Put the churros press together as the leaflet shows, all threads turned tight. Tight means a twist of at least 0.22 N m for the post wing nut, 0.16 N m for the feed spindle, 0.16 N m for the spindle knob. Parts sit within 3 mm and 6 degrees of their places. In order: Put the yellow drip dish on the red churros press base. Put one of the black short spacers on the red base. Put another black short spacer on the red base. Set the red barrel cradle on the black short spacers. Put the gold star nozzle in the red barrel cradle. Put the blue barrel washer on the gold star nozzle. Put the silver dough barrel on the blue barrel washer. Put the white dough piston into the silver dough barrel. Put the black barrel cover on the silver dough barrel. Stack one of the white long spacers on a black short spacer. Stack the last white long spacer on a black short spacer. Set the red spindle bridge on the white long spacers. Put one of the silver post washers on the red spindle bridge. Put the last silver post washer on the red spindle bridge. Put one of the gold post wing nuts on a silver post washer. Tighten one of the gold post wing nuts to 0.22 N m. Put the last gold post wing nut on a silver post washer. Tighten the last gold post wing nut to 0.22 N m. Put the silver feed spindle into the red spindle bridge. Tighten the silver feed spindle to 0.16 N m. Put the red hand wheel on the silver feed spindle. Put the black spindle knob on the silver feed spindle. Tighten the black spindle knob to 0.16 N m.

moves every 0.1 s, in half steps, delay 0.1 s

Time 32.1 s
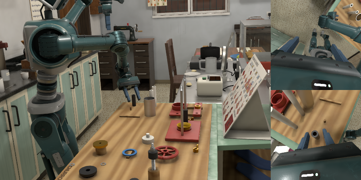C516 R492630663526571435407500462046e476549636 L461541706500600501513501401110e423498769

R499500502500500500463
hold
hold
hold
hold
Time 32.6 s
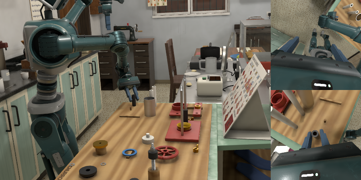C516 R492630663526571435407500463019e476549636 L461541706500600501513501401110e423498769

hold
hold
hold
R500474500
R500448500
R501432498
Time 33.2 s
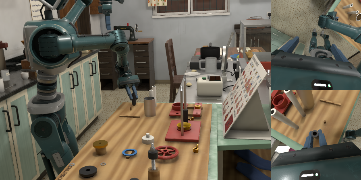C516 R492624663526572435407500462018e477545635 L461541706500600501513501401110e423498769

R503428493
R513432466
R524442436
R534450414
R536458409
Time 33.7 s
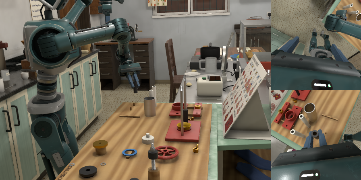C516 R497607651527572436407500462018e481531621 L461541706500600501513501401110e423498769

R537462407
R537462407
R538460405
R538460405
R537462407
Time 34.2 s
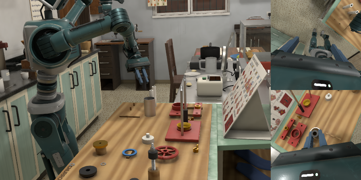C516 R507597626526572435407500462018e481521597 L461541706500600501513501401110e423498769

R538462405
R537462407
R537460407e467474431
R538460405
R538460405
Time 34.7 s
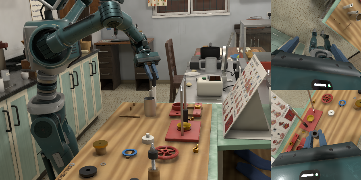C516 R518586600526572435407500462018e473514575 L461541706500600501513501401110e423498769

R537460407
R538460405498500499500e466502439
R537462407e470514440
R537462407e469514447
R538462405e472522450
